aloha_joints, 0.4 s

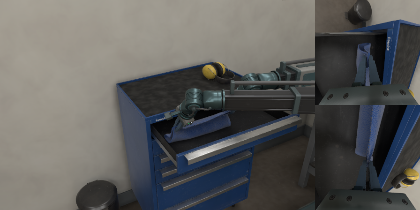R joints 12 17 8 -35 -90 164, 440 -394 940, -12 -56 -82, 11 -82 56, 6. L joints -32 194 206 31 -72 -149, 731 -395 940, 1 -58 -81, 7 -81 58, 7. Torso joints 646. Camera 1172 467 1568, -34 -82 -47, -91 41 -6
[-0.561, 0.194, 0.206, 0.538, -1.248, -2.602, 0.09, 0.211, 0.017, 0.008, -0.615, -1.564, 2.863, 0.08, 0.646]

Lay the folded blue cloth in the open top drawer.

[-0.593, 0.203, 0.214, 0.248, -1.396, -2.501, 0.09, 0.290, 0.018, 0.008, -0.291, -1.572, 2.782, 0.06, 0.646]
